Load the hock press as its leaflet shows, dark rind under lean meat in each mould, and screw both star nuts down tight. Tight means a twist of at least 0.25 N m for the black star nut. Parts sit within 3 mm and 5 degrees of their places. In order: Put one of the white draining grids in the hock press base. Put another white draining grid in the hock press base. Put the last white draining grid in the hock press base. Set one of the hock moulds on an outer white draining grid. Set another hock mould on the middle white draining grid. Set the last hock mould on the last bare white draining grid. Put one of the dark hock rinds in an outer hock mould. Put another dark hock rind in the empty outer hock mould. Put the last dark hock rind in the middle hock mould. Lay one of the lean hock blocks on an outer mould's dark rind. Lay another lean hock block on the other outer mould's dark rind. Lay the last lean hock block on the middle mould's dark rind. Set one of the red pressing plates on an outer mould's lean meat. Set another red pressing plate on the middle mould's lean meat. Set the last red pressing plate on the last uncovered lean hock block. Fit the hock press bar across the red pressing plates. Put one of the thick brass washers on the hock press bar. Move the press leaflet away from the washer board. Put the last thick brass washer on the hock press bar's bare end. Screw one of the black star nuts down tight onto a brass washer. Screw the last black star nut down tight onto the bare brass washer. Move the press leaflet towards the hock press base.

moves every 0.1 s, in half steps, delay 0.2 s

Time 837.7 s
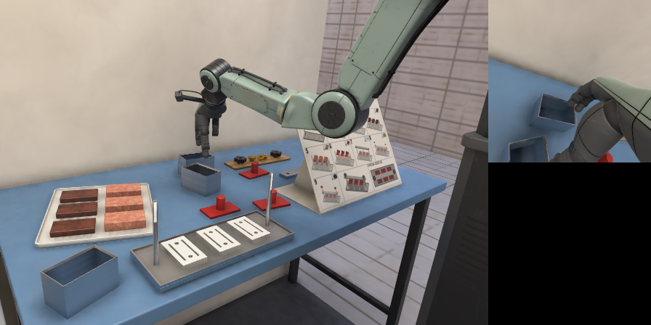C520 R475587529501600500483500599100t519497649i531615650m508616650r487548580e552538450

R500496496 B513499490
R498498495
hold
hold
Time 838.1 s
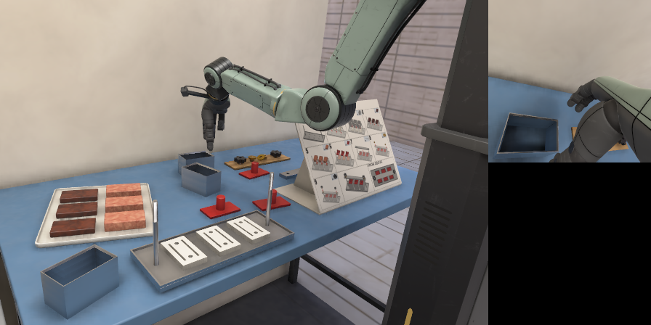C520 R477587542501600500489500599100t519497649i531615650m508616650r487548580e550538457

hold
hold
hold
hold
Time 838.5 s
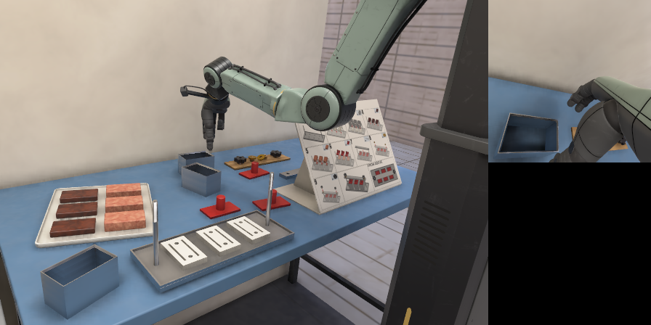C520 R477587541501600501489500599100t519497649i531615650m508616650r487548580e550538456

R501498498
hold
hold
B500500500 E503500
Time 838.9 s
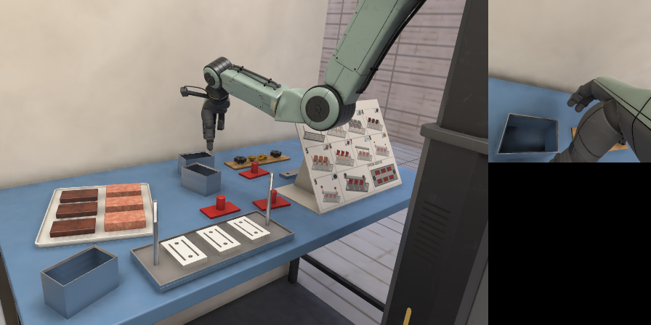C520 R477586541501600501489500599100t519497649i531615650m508616650r487548580e550538456

E518502
E543506
E574510
E604514
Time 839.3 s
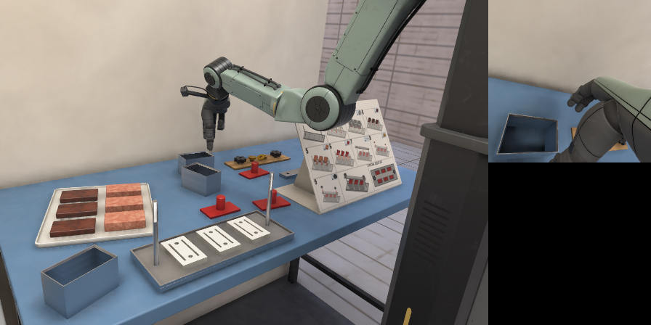C520 R477587541501600500489500599100t519497649i531615650m508616650r487548580e550538456

E629517
E646520
E655521
E655521
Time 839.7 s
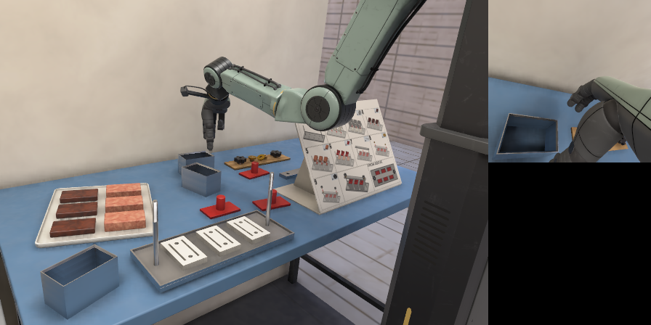C520 R477587541501600500489500599100t519497649i531615650m508616650r487548580e550538456

E646520
E628517
E603514
E572510
